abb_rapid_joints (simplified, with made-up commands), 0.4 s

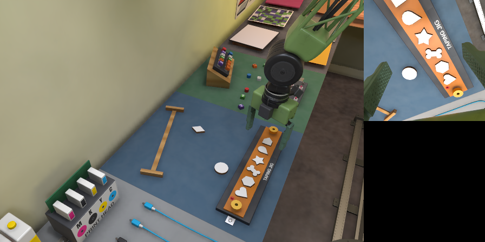R joints -10 18 137 0 25 116, 549 88 138, 1 0 -100, -96 28 -1, 104. Torso joints 602. Base. Camera 449 750 753, 37 -65 -67, -87 -50 -1
MoveAbsJ [-10.1,17.9,136.7,0.3,25.0,116.2], v10, fine, tool0;
g_MoveTo 103.9;
Set_torso [602.2];
Set_base [0.0,0.0,0.0];

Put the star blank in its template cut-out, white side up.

MoveAbsJ [-10.0,16.6,135.7,0.3,27.4,116.2], v40, fine, tool0;
Set_base [-0.1,0.1,0.0];
